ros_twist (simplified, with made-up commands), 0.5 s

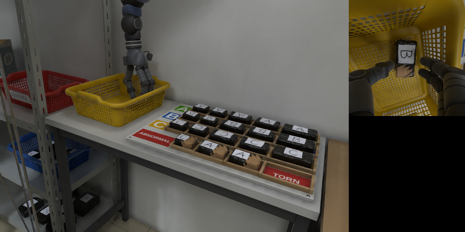R 625 -81 49, -4 -17 -98, -17 -97 17, 57, tips 0 -40 176, 15 39 178, -15 39 178. Base. Camera -123 -772 398, 76 52 -39, 59 -81 5

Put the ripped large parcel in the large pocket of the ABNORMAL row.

twist: {linear: {x: 0.000, y: 0.006, z: -0.041}, angular: {x: 0.07, y: -0.02, z: 0.00}}
gripper: {position: 0.057}
thumb: {thumb_x: 0.000, thumb_y: 0.000, thumb_z: 0.000}
index: {index_x: 0.000, index_y: 0.000, index_z: 0.000}
middle: {middle_x: 0.000, middle_y: 0.000, middle_z: 0.000}
cmd_vel: {linear: {x: 0.000, y: 0.000}, angular: {z: 0.000}}
